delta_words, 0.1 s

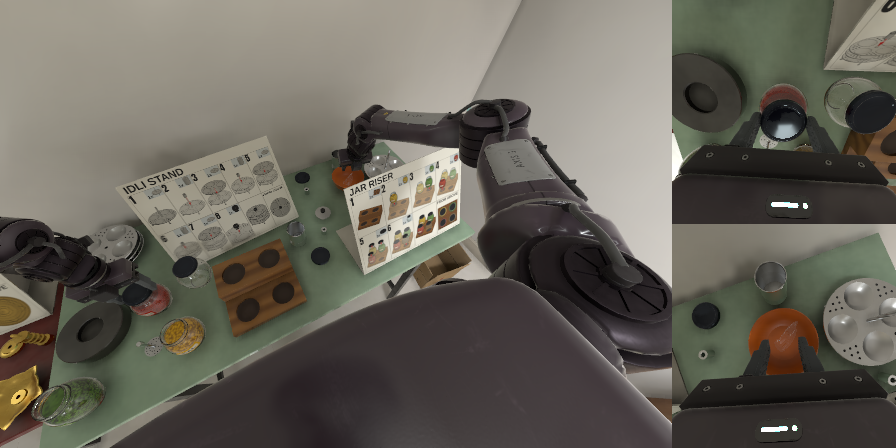R 54 591 661, -10 88 46, 98 0 22, 40. L -525 589 179, 0 100 1, 88 0 48, 65. Base. Head -27 56. Camera 1477, 0 83 56, 100 0 0

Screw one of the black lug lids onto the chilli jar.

R right 0 tipaway 0 L down 4 near 1 cw 15 close 10 B500500500
